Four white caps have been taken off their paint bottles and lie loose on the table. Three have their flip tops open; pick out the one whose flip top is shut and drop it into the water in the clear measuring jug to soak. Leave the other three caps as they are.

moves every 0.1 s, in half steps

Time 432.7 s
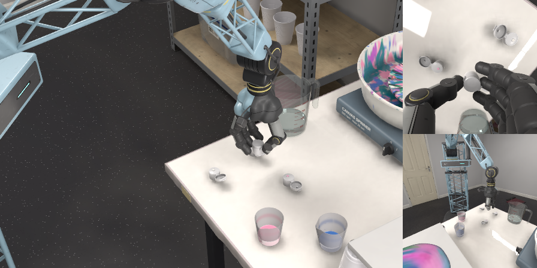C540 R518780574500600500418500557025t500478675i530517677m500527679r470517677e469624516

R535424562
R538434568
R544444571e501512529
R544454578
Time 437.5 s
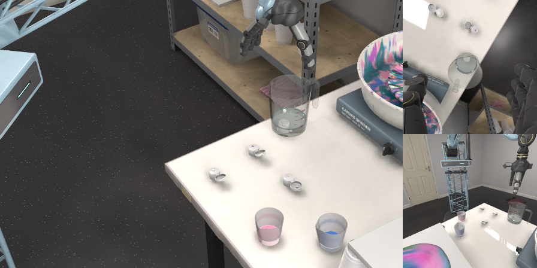C540 R533739612500600500418500557152t500410677i530589678m500590678r470588678e464619533

Rt500497500
Ri500501500r500501500
Rt500498499
hold
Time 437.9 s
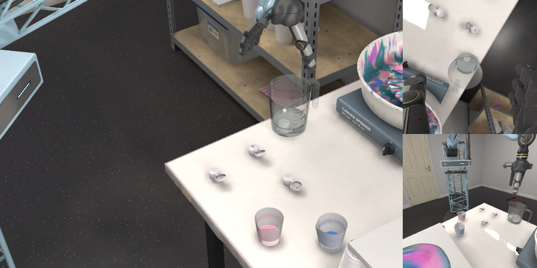C540 R533739612500600500418500557152t500408676i530590678m500590678r470590678e464619533

hold
hold
hold
hold
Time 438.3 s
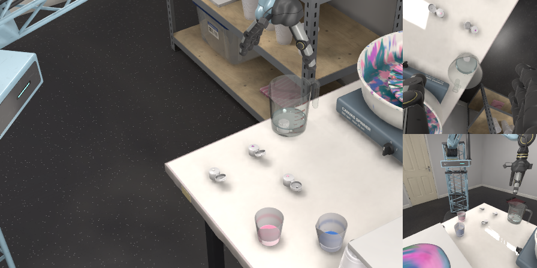C540 R533739612500600500418500557152t500407676i530590678m500590678r470590678e464619533

hold
hold
hold
hold
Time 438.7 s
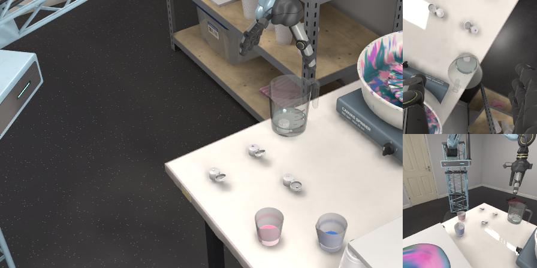C540 R533739612500600500418500557152t500407676i530590678m500590678r470590678e464619533

done
